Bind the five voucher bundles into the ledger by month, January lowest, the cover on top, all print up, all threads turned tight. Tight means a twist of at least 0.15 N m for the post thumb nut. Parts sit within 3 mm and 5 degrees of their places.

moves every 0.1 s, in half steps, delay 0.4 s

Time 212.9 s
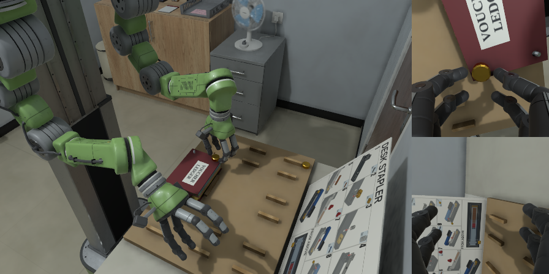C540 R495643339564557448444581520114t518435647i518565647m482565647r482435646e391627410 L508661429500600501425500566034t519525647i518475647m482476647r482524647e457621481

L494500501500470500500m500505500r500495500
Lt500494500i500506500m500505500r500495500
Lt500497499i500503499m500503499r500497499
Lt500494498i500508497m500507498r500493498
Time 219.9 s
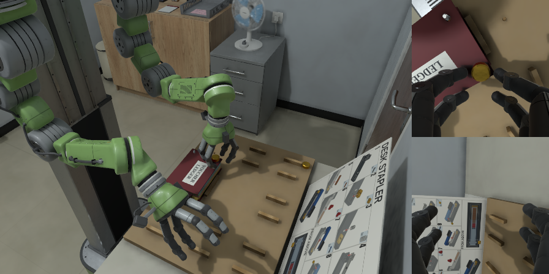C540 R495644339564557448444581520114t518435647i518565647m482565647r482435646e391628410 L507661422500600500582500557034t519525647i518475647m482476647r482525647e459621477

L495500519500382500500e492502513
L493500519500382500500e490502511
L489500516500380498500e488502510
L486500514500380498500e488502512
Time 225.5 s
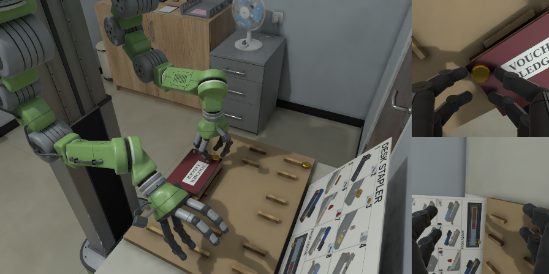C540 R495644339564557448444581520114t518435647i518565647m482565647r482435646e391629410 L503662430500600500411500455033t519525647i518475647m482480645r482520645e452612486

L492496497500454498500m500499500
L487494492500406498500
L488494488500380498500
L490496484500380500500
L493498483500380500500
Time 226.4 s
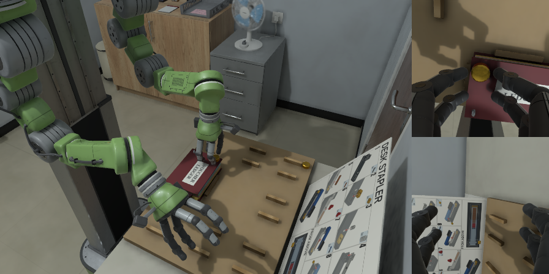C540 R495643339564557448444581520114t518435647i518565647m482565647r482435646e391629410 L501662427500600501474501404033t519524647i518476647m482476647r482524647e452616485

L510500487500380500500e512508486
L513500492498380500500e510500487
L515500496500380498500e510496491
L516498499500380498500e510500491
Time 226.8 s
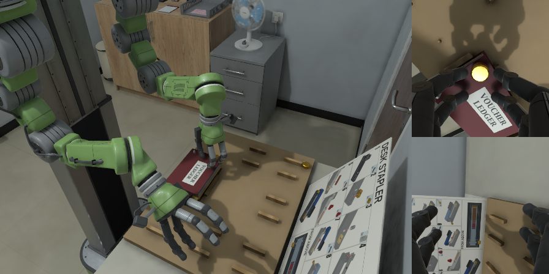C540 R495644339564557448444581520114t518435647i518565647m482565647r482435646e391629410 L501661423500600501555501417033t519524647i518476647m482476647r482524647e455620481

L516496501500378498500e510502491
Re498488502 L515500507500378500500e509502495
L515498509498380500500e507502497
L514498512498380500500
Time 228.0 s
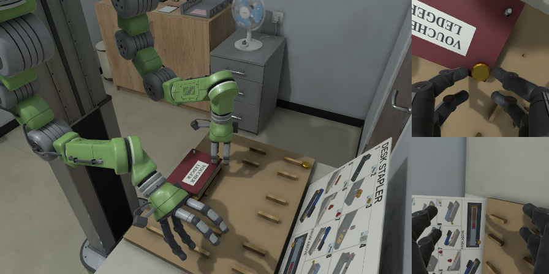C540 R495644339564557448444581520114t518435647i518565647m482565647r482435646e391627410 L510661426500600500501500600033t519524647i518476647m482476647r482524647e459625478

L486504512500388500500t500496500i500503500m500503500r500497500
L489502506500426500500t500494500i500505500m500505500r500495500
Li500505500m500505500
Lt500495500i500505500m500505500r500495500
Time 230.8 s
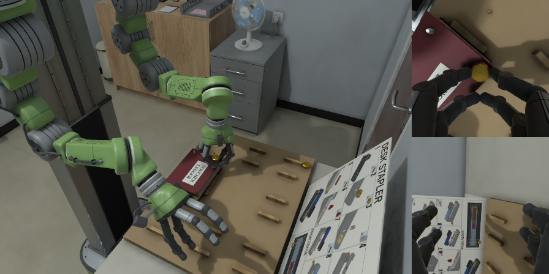C540 R495644339564557448444581520114t518435647i518565647m482565647r482435646e391627410 L506663421500600500599500511021t519518646i518481646m482493643r482507643e457616479

hold
Lt499489496i501517494m500504498r500496498
Lt499487495i501520492m500507497r500493497
L498498502500502500500t499486495i501521492
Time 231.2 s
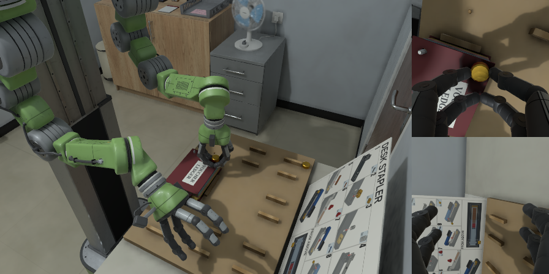C540 R495644339564557448444581520114t518435647i518565647m482565647r482435646e391627410 L504662421500600500598500481021t519517646i518481646m482493643r482507643e456615480

L495498503500516500500i501521492m500507497r500493497
L493500503500532500500i501521492
L491500503500542500500
L493500503500542500500
L495500503500526500500
L498500502500510500500
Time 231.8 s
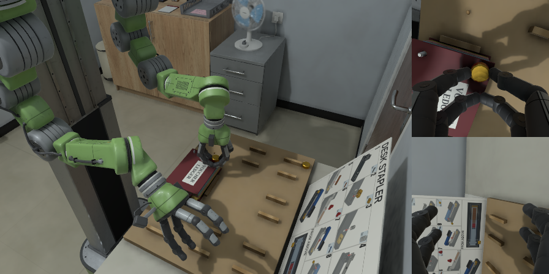C540 R495644339564557448444581520114t518435647i518565647m482565647r482435646e391627410 L504662421500600500597500474020t519517647i518481646m482494642r482506642e456614480

hold
hold
L495500503500518500500
L493500505500534500500
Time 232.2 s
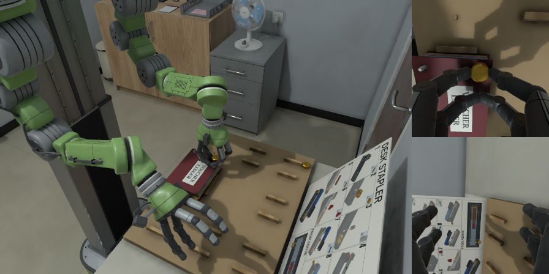C540 R495643339564557448444581520114t518435647i518565647m482565647r482435646e391627410 L503662422500600500588500453020t519517647i518481646m482494642r482506642e455613480

L493500505500542500500
L495500505500540500500
L495498503500526500500
hold
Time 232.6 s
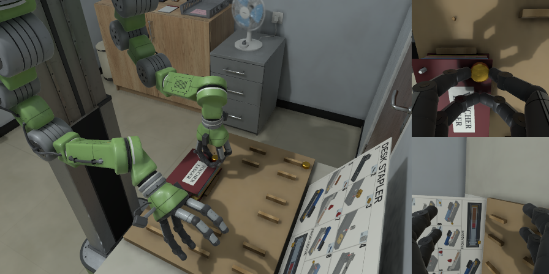C540 R495644339564557448444581520114t518435647i518565647m482565647r482435646e391627410 L503663422500600500585500447020t519517647i518481646m482494642r482506642e455613481

L500500502
hold
L498500502500504500500t500485494i501524490m500509496r500491496
L497500504500518500500t500484493i501525489m500510495r500490495
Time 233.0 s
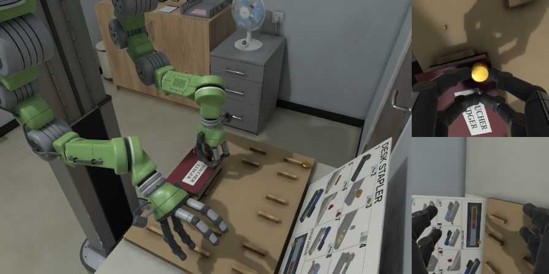C540 R495643339564557448444581520114t518435647i518565647m482565647r482435646e391627410 L502662422500600501571500429020t519517647i518481646m482494642r482506642e454612482

L495500505500532500500i501526489m500511495
L495498507500540500500i501526489e497506504
Re500498500 L495500507500540500500i501526489r500490495
L497500506500526500500t499483493i501526489
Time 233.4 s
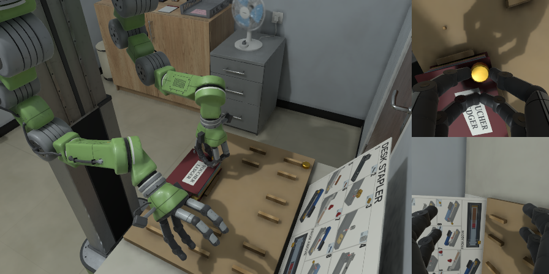C540 R495644339564557448444581520114t518435647i518565647m482565647r482435646e391627410 L502663422500600501569500428020t519517647i518481646m482494642r482506642e454612482

L500498502500512500500
L500500502
hold
L500500502500502500500
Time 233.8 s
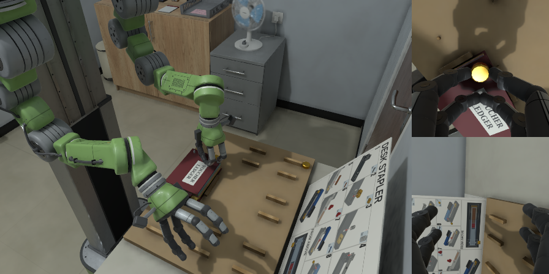C540 R495643339564557448444581520114t518435647i518565647m482565647r482435646e391628410 L501663423500600501548500412020t519517646i518481646m482494642r482506642e454613483

L497500504500516500500
L497498506500532500500e497506504
L497498508500542502500
L497500508500540502500
L497500506500526500500
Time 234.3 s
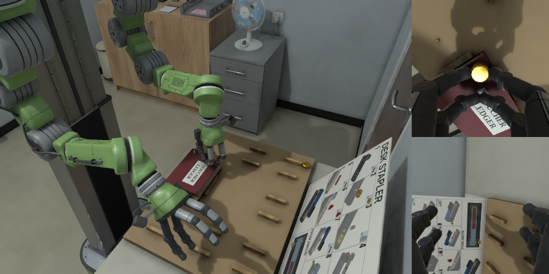C540 R495644339564557448444581520114t518435647i518565647m482565647r482435646e391627410 L501663424500600501546501411020t519517646i518481646m482494642r482506642e453612483

hold
hold
L499500504500518500500
Re500498500 L499500508500534500500e497508504
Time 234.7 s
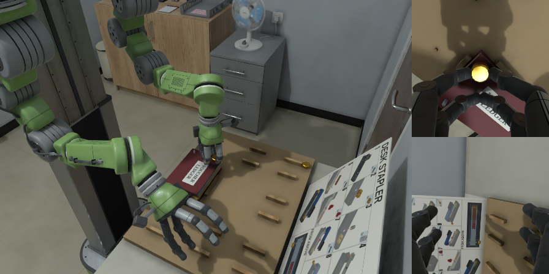C540 R495643339564557448444581520114t518435647i518565647m482565647r482435646e391628410 L500663425500600501523501403020t519517647i518481646m482494642r482506642e453612483

L499498508500542500500i501525489e497510504
L497500508500540500500e497504504
L499498506500528500500e498498502
Li501525489
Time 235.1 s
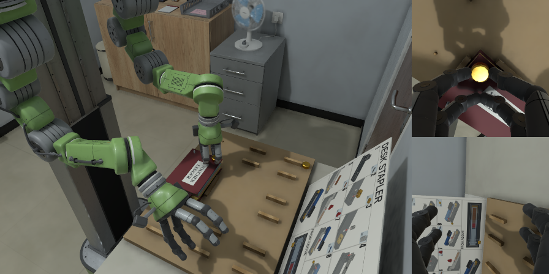C540 R495644339564557448444581520114t518435647i518565647m482565647r482435646e391628410 L500663425500600501515501401020t519517646i518481646m482494642r482506642e453612484

hold
hold
hold
Lt500490496i501516494m500506497r500494497
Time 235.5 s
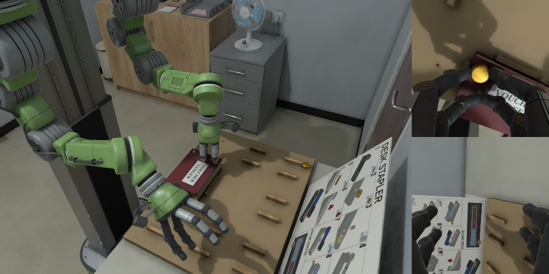C540 R495643339564557448444581520114t518435647i518565647m482565647r482435646e391627410 L501663426500600501490501401020t519517647i518481646m482494642r482506642e452613485

Lt500498499i500503499m500501499r500499499
Lt500501500i500499500m500499500r500501500
Lt500501500i500499500m500499500r500501500
Lt500502500i500499500m500498500r500502500
Lt500502500i500498500m500498500r500502500
Lt499506500i500494500m500489502r500511502
Lt499505500i500493500m500487503r500513503
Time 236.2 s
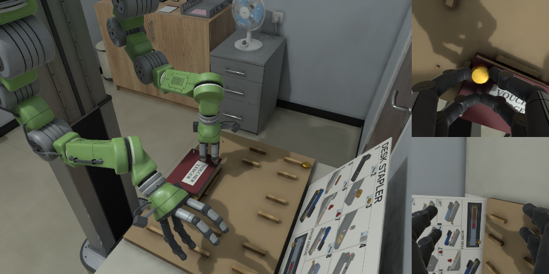C540 R495643339564557448444581520114t518435647i518565647m482565647r482435646e391627410 L501662426500600501489501401022t519518647i518480646m482493642r482507642e452613485

Li500496500m500488503r500512503
Li500501500m500492502r500508502
hold
Lm500497501r500503501
hold
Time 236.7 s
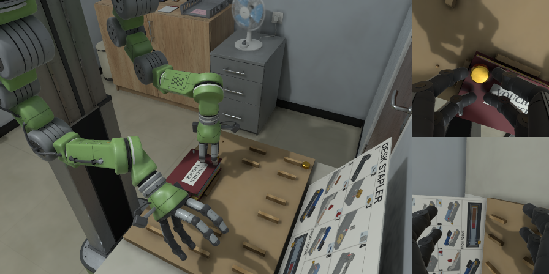C540 R495644339564557448444581520114t518435647i518565647m482565647r482435646e391627410 L500663426500600501489501401033t519524647i518475647m482485644r482515644e452613485

hold
L499498496500464500500
L497496491500428500500m500499500
L498498488500408500500
L500502488500412500500t500497500i500503500m500503500r500497500
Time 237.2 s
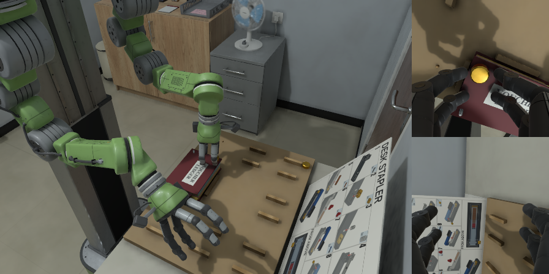C540 R495644339564557448444581520114t518435647i518565647m482565647r482435646e391627410 L500663426500600501489501401034t518525647i518475647m482477646r482523646e452613485

L501504492500444500500t500495500i500505500m500505500r500495500
Lt500495500i500505500
L498498502500496498500t500495500i500505500m500505500r500495500
L497498504t500499500i500501500m500501500r500499500
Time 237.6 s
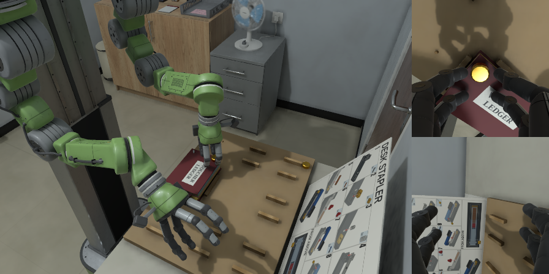C540 R495643339564557448444581520114t518435647i518565647m482565647r482435646e391627410 L500662425500600501529501404034t518525647i518475647m482476646r482524647e453615483

Lt500494498i500510497m500509497r500491497
Lt500485493i500522491m500520491r500480491
Lt500477489i500531484m500529485r500470485
Lm500522488r500478488
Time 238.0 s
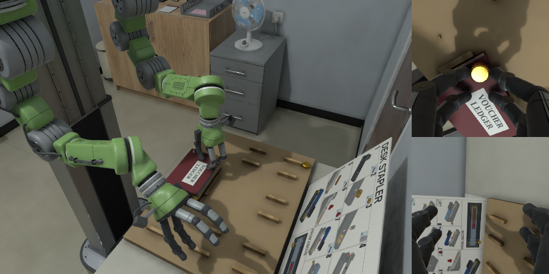C540 R495644339564557448444581520114t518435647i518565647m482565647r482435646e391627410 L501663423500600501552501414024t518519647i518479647m482481646r482519647e454616482

Lt500477490i500531484m500518491r500482491
L498496502498504500500
L497496504498518500500
L497496506500532500500
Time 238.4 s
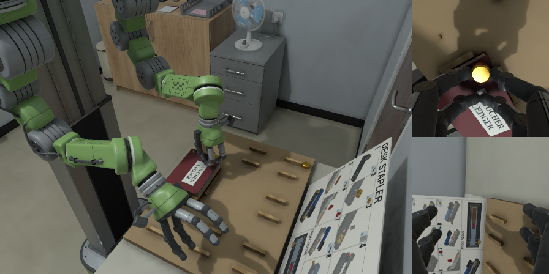C540 R495644339564557448444581520114t518435647i518565647m482565647r482435646e391628410 L500663424500600501552501414020t518518646i518482646m482494641r482505641e454617482

L497496508500540500500
L497496508500540500500
L497498506500526500500
hold
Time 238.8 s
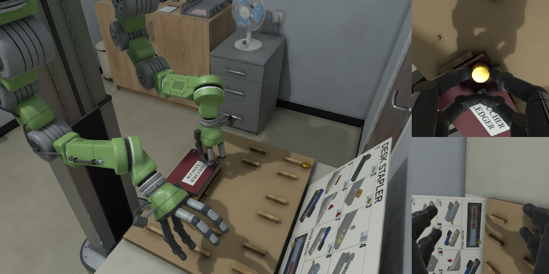C540 R495643339564557448444581520114t518435647i518565647m482565647r482435646e391627410 L500663424500600500548500412019t519517646i518482646m482495642r482505642e453617483

hold
hold
L497496506500518498500t499475488i500535481m500521487r500479487
L497496508500534498500t499474487i500536480m500522486r500478486
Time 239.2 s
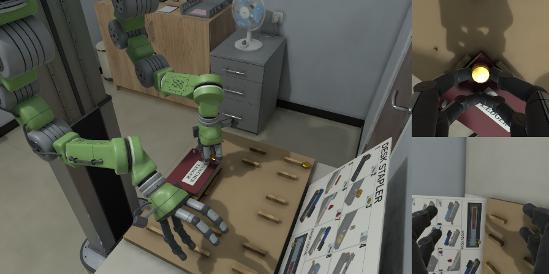C540 R495644339564557448444581520114t518435647i518565647m482565647r482435646e391627410 L500663425500600500525500403019t519517646i518483646m482495642r482505642e453615484

L496496510502544500500
L497496508502540500500i501536480
L497498506500526500500
hold
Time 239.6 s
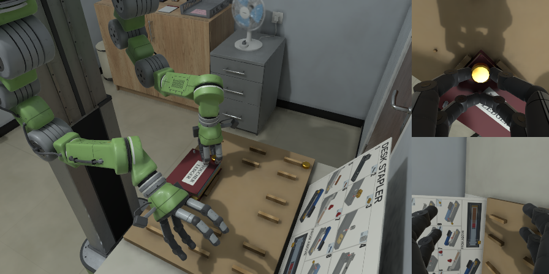C540 R495644339564557448444581520114t518435647i518565647m482565647r482435646e391627410 L500663425500600500521500402019t519517646i518483646m482495642r482505642e453615484

hold
hold
L497496504500518498500
L499496508500536498500i501536480
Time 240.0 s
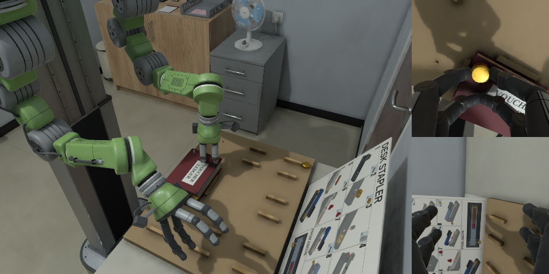C540 R495644339564557448444581520114t518435647i518565647m482565647r482435646e391627410 L500663426500600500496500400018t519517646i518483646m482495641r482505642e452614485

L498498510502544500500i501536480
Re500498500 L499498508502542500500i501536480e500500500
L499496506500528500500i502536479
Li502537479
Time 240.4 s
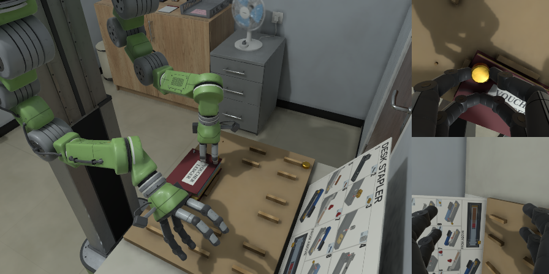C540 R495644339564557448444581520114t518435647i518565647m482565647r482435646e391627410 L500663426500600500492500400018t520517646i518483646m482495641r482505642e452614485

Li502537479
Li502536480
L498498502500504498500i502536479
L499498504500518498500i502536479
